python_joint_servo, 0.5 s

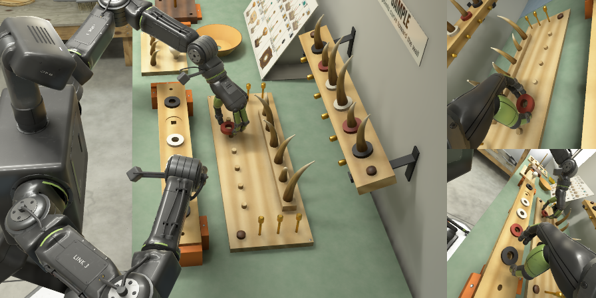R joints 109 54 -93 128 112 -56 -10, 334 -81 90, 0 1 -100, 13 99 1, 54, tips 15 12 124, 23 82 125, 6 81 125, -10 41 64, -21 39 58. L joints 120 62 -121 109 104 -44 -4, 480 222 41, 1 -1 -100, -70 71 -1, 39, tips 15 -20 124, 24 -73 125, 6 -73 125, -10 -40 60, -21 -40 54. Torso joints 298. Base. Camera 305 -970 1089, 10 72 -69, 99 -12 2
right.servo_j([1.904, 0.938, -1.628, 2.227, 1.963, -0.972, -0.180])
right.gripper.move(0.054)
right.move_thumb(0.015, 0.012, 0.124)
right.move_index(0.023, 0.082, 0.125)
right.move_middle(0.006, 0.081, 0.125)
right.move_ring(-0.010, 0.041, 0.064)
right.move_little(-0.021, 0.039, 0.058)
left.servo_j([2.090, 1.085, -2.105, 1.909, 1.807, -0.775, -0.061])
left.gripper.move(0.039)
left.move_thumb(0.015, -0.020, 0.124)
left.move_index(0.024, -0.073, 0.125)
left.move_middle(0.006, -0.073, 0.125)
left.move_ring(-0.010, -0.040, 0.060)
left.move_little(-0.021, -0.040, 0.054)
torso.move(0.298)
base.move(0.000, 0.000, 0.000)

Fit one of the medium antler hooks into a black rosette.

right.servo_j([2.074, 0.737, -1.726, 2.127, 1.600, -0.942, 0.620])
right.gripper.move(0.055)
right.move_ring(-0.010, 0.040, 0.065)
right.move_little(-0.021, 0.039, 0.060)
left.servo_j([2.307, 1.369, -2.088, 2.199, 1.869, -1.005, -0.126])
left.gripper.move(0.025)
left.move_thumb(0.015, -0.023, 0.124)
left.move_index(0.024, -0.072, 0.126)
left.move_middle(0.006, -0.072, 0.125)
left.move_ring(-0.011, -0.042, 0.060)
torso.move(0.297)
